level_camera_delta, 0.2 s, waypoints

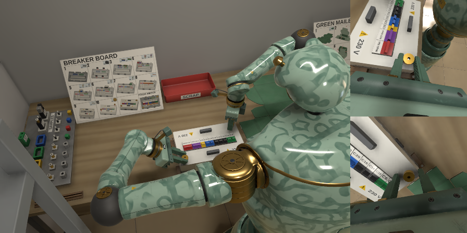R 195 871 741, 0 100 0, 31 0 95, 44. L -9 871 574, 76 64 12, 15 0 -99, 25. Base. Camera 1761, -3 74 67, 100 5 0

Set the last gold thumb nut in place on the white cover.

R500500500500500500500 L500501500500499501489 B500500500
